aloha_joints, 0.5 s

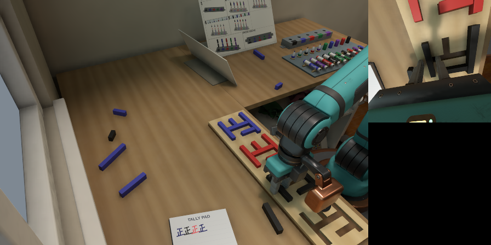R joints -75 -5 119 0 67 -85, 196 492 34, 0 0 -100, -36 -93 0, 30. Base. Camera 92 987 644, 51 -56 -66, -74 -67 -1
[-1.302, -0.095, 2.077, 0.000, 1.162, -1.476, 0.27, 0.000, 0.000, 0.000]

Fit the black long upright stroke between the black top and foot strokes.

[-1.341, -0.061, 1.973, 0.000, 1.232, -1.354, 0.27, 0.000, 0.000, 0.000]
